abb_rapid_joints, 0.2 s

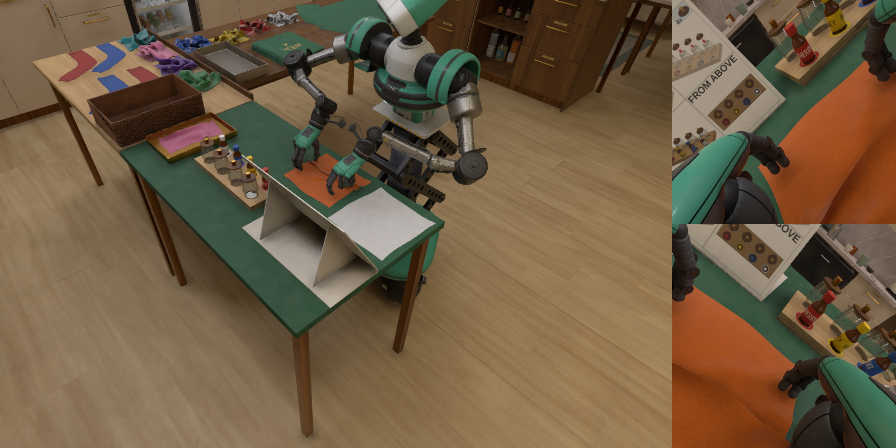R joints 66 49 -80 126 28 -79 76, 453 -94 840, 3 0 -100, 100 5 3, 66, tips 15 6 124, 24 87 125, 7 87 125, -10 41 65, -21 39 59. L joints 38 44 -49 127 22 -80 52, 459 102 844, 5 -1 -100, -99 16 -5, 66, tips 15 -6 124, 23 -87 125, 6 -87 125, -10 -40 66, -22 -39 60. Torso joints 232. Base. Camera 1266 962 1792, -49 -53 -69, -75 66 2
T_ROB_R: MoveAbsJ [66.2,49.3,-79.7,126.3,27.9,-79.4,75.7], vmax, fine, tool0;
T_ROB_R: g_MoveTo 65.8;
T_ROB_R: Set_thumb [15.0,6.1,124.2];
T_ROB_R: Set_index [23.9,87.1,125.1];
T_ROB_R: Set_middle [6.6,86.7,125.5];
T_ROB_R: Set_ring [-10.2,41.3,65.0];
T_ROB_R: Set_little [-21.2,39.5,59.3];
T_ROB_L: MoveAbsJ [37.8,44.3,-49.3,127.0,21.9,-80.1,51.5], vmax, fine, tool0;
T_ROB_L: g_MoveTo 66.1;
T_ROB_L: Set_thumb [15.1,-6.0,124.3];
T_ROB_L: Set_index [23.3,-87.0,125.2];
T_ROB_L: Set_middle [6.3,-87.3,125.3];
T_ROB_L: Set_ring [-9.6,-40.1,66.2];
T_ROB_L: Set_little [-21.7,-38.7,59.6];
Set_torso [231.8];
Set_base [0.0,0.0,0.0];

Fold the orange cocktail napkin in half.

T_ROB_R: MoveAbsJ [66.2,49.0,-79.7,125.8,27.6,-79.4,75.6], vmax, fine, tool0;
T_ROB_R: g_MoveTo 65.5;
T_ROB_R: Set_thumb [15.1,6.6,124.4];
T_ROB_R: Set_index [23.9,87.2,125.0];
T_ROB_R: Set_middle [6.6,86.8,125.4];
T_ROB_R: Set_ring [-10.2,40.3,65.7];
T_ROB_R: Set_little [-21.2,39.5,58.7];
T_ROB_L: MoveAbsJ [37.6,44.4,-49.4,126.8,21.7,-79.8,51.6], vmax, fine, tool0;
T_ROB_L: g_MoveTo 66.0;
T_ROB_L: Set_thumb [15.2,-6.4,124.3];
T_ROB_L: Set_index [23.3,-87.1,125.1];
T_ROB_L: Set_middle [6.1,-87.0,125.3];
T_ROB_L: Set_ring [-9.6,-40.1,65.8];
T_ROB_L: Set_little [-21.5,-38.6,59.6];
